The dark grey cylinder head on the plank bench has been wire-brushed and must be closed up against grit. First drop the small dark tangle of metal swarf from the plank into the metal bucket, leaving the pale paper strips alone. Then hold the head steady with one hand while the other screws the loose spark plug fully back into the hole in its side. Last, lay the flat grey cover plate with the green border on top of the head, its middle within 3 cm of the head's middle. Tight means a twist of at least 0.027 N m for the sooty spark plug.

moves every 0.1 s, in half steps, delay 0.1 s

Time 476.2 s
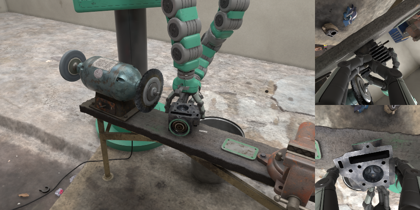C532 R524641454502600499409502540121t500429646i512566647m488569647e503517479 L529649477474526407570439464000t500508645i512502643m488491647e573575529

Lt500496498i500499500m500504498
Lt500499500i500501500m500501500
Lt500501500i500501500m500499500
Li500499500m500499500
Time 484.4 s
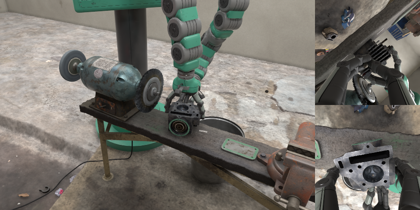C532 R524641454502600499408502540121t500429646i512566647m488570646e503517480 L529649476474525407563432464000t500506644i512501643m488490646e573575529

Lt500492496i500503498m500507497
Lt500499500i500501500m500501500
Lt500501500i500499500m500499500
Lt500501500i500498500m500498500
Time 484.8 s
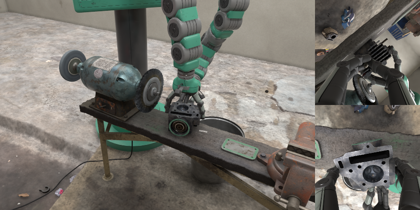C532 R524641454502600499408502540121t500429646i512566647m488570646e503517479 L529649476474526407564432464000t500508645i512500643m488489646e573575529

Lt500501499i500497500m500498500
Lt500502499i500497500m500497500
Lt500510500i500488502m500492500
Lt500512500i500486502m500493500
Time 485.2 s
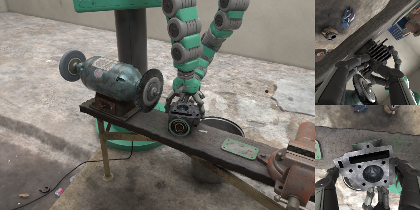C532 R524641454502600499409502540121t500429646i512566647m488570646e503517479 L529649476474526407564432464002t500511644i512497643m488486646e573575529

Lt500509501i500488503m500496501
Lt500503501i500492502
L500500500506494523500
L496502502519482566500t500499500m500501500
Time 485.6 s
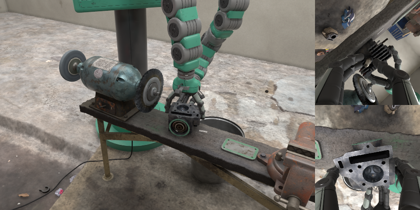C532 R524641454502600499409502541121t500429646i512566647m488570647e503517479 L529649476474526407568436464021t500520646i512483646m488481647e573575529

L495502503528472599500
L495502503531468611500
L494500501532468613500
L494500501532468613500
